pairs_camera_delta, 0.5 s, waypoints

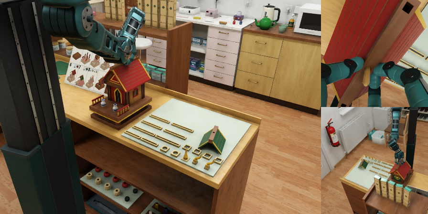R -169 -224 1375, -2 87 49, 82 29 -50, 10, tips 0 -26 152, 6 3 151, -6 3 151. Base. Camera 1627, 2 -87 -50

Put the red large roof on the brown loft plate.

position x=-1 y=+0 z=+0 grip=+14 thumb thumb_x=+0 thumb_y=-7 thumb_z=+0 index index_x=+9 index_y=+5 index_z=+1 middle middle_x=-8 middle_y=+4 middle_z=+1
